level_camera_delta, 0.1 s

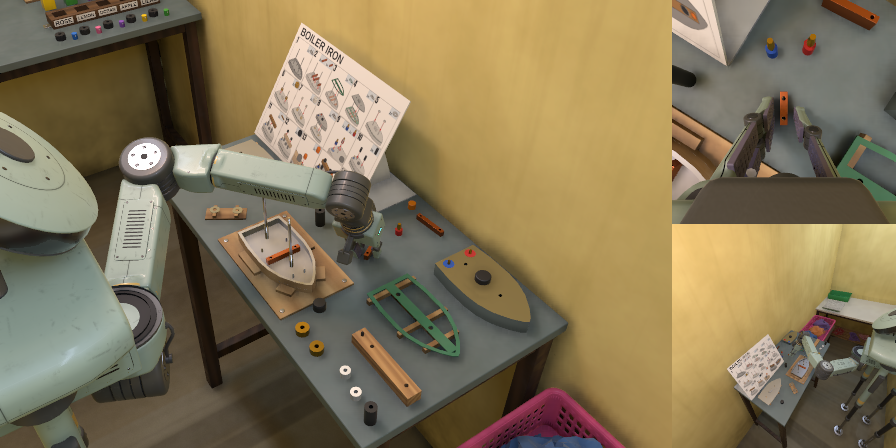R 68 997 1039, 18 90 40, 91 0 -42, 26. Base. Camera 1023, 0 67 75, 100 0 0

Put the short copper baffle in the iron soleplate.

R500500500500500500482 B500500500
